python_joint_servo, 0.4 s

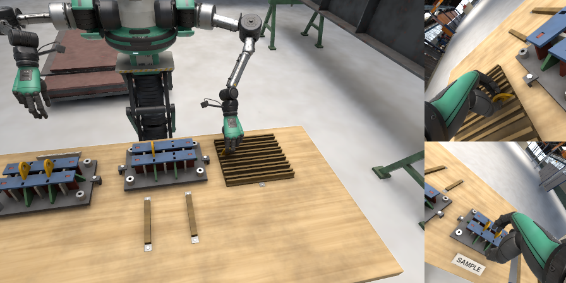R joints 90 84 -83 121 70 -66 40, 460 -322 269, 0 -1 -100, 100 1 0, 52, tips 15 13 124, 24 80 125, 6 80 125, -10 40 66, -21 39 60. L joints 88 65 -117 99 42 -34 65, 525 317 56, 4 1 -100, -100 1 -4, 17, tips 15 -31 124, 24 -63 125, 6 -63 125, -10 -40 66, -22 -39 59. Torso joints 374. Base. Camera 1248 78 794, -71 17 -68, 19 98 4
right.servo_j([1.568, 1.469, -1.442, 2.109, 1.214, -1.148, 0.703])
right.gripper.move(0.052)
right.move_thumb(0.015, 0.013, 0.124)
right.move_index(0.024, 0.080, 0.125)
right.move_middle(0.006, 0.080, 0.125)
right.move_ring(-0.010, 0.040, 0.066)
right.move_little(-0.021, 0.039, 0.060)
left.servo_j([1.537, 1.131, -2.039, 1.720, 0.737, -0.599, 1.128])
left.gripper.move(0.017)
left.move_thumb(0.015, -0.031, 0.124)
left.move_index(0.024, -0.063, 0.125)
left.move_middle(0.006, -0.063, 0.125)
left.move_ring(-0.010, -0.040, 0.066)
left.move_little(-0.022, -0.039, 0.059)
torso.move(0.374)
base.move(0.000, 0.000, 0.000)

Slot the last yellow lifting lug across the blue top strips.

right.move_ring(-0.010, 0.040, 0.065)
left.servo_j([1.535, 1.131, -2.039, 1.717, 0.736, -0.596, 1.128])
left.gripper.move(0.008)
left.move_thumb(0.015, -0.035, 0.124)
left.move_index(0.024, -0.058, 0.125)
left.move_middle(0.006, -0.058, 0.125)
left.move_little(-0.021, -0.039, 0.059)
